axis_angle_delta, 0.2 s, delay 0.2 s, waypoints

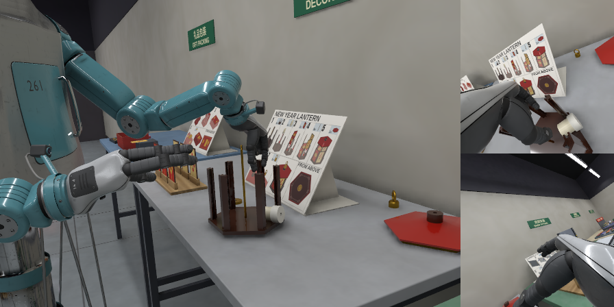R 380 -224 265, 78 61 -13, 60 -68 43, 96, tips 15 -12 123, 21 106 124, 4 106 125. L 559 155 170, 5 -7 -100, -50 -86 3, 28, tips 15 -17 124, 15 -77 125, 6 -43 74. Base. Camera 465 -773 385, 2 98 -19, 100 -4 -7

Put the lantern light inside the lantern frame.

right position: 0.0 0.0 0.0
left position: 0.1 -0.1 -2.3; rotation: 0.35 -0.57 -0.74 0.4; gripper: 2.8; thumb: 0.0 0.0 0.0; index: 0.0 0.0 0.0; middle: 0.0 0.0 0.1
base: 0.1 0.0 0.0
